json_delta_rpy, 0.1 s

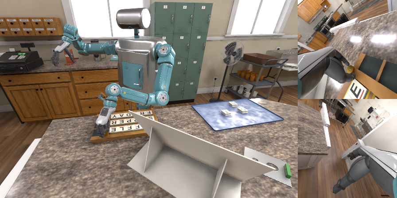R 421 -342 314, 0 0 -100, 100 0 0, 96, tips 15 -12 123, 21 106 124, 4 106 125. L 557 182 56, 0 -1 -100, -94 -34 0, 19, tips 15 -23 124, 15 -71 125, 6 -44 74. Base. Camera 864 675 542, -72 -51 -48, -57 82 -1

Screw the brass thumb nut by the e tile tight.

{"left": {"position": {"x": -0.9, "y": 0.2, "z": 0.1}, "rotation": {"roll": 0.3, "pitch": -0.3, "yaw": 11.3}, "grip": 0.19}}
